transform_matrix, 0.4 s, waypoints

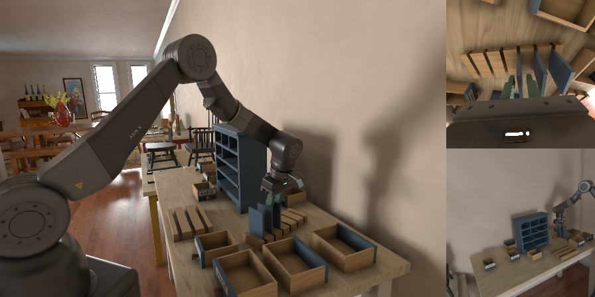R 389 523 877, -21 12 -97, -48 -88 0, 24. Base. Camera 533 -231 1252, -38 90 -21, 93 38 -4
matrix: 0.853 -0.477 -0.211 0.389 -0.462 -0.879 0.117 0.523 -0.242 -0.003 -0.970 0.877; gripper: 0.024
base: 0.000 0.000 0.000

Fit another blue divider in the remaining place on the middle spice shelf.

matrix: 0.850 -0.478 -0.219 0.389 -0.464 -0.878 0.117 0.524 -0.249 0.002 -0.969 0.877; gripper: 0.000
